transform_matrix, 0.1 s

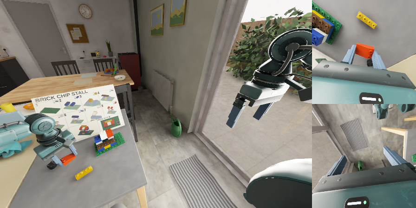R 274 -382 315, 0 0 -100, 0 100 0, 110. L 489 275 80, -1 0 -100, -67 74 0, 47. Base. Camera 114 -27 539, 80 -25 -54, -30 -95 0
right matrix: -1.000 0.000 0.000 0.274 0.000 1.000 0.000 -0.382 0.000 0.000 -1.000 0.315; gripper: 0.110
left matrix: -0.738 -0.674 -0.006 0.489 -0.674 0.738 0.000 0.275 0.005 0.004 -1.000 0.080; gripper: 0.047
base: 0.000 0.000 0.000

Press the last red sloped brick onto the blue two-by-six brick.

right matrix: -1.000 0.000 -0.001 0.274 0.000 1.000 0.000 -0.382 0.001 0.000 -1.000 0.315
left matrix: -0.918 -0.397 -0.010 0.502 -0.397 0.918 -0.006 0.259 0.012 -0.002 -1.000 0.096; gripper: 0.036
